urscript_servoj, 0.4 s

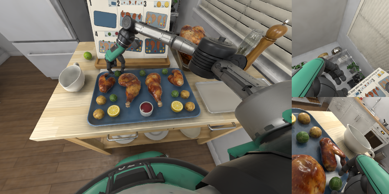R joints 85 15 -79 55 110 -73 -66, 567 16 41, 0 0 -100, -16 99 0, 23, tips 15 21 124, 15 73 126, 7 44 68, -10 41 60, -22 40 55. L joints 126 78 -104 120 -38 4 142, 522 141 381, 60 -62 -51, -37 34 -86, 14, tips 15 -32 124, 24 -62 125, 6 -61 125, -10 -40 66, -21 -39 60. Torso joints 269. Base. Head -14 49. Camera 116 -19 412, 55 -16 -82, -25 -97 2
servoj([1.4759, 0.2620, -1.3730, 0.9593, 1.9142, -1.2753, -1.1454]) # right
rq_move(194) # right
set_thumb([0.015, 0.021, 0.124]) # right
set_index([0.015, 0.073, 0.126]) # right
set_middle([0.007, 0.044, 0.068]) # right
set_ring([-0.010, 0.041, 0.060]) # right
set_little([-0.022, 0.040, 0.055]) # right
servoj([2.1919, 1.3668, -1.8209, 2.0938, -0.6634, 0.0765, 2.4853]) # left
rq_move(218) # left
set_thumb([0.015, -0.032, 0.124]) # left
set_index([0.024, -0.062, 0.125]) # left
set_middle([0.006, -0.061, 0.125]) # left
set_ring([-0.010, -0.040, 0.066]) # left
set_little([-0.021, -0.039, 0.060]) # left
set_torso([0.269])
set_base([0.000, 0.000, 0.0000])
set_head([-0.2501, 0.8638])

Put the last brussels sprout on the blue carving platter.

servoj([1.5807, 0.2623, -1.3089, 0.9788, 1.9235, -1.3849, -1.0573]) # right
rq_move(192) # right
set_middle([0.006, 0.044, 0.073]) # right
set_ring([-0.010, 0.040, 0.065]) # right
set_little([-0.021, 0.040, 0.059]) # right
servoj([2.1909, 1.3673, -1.8199, 2.0939, -0.6630, 0.0767, 2.4846]) # left
set_index([0.024, -0.061, 0.125]) # left
set_middle([0.006, -0.062, 0.125]) # left
set_base([0.000, 0.000, -0.0001])
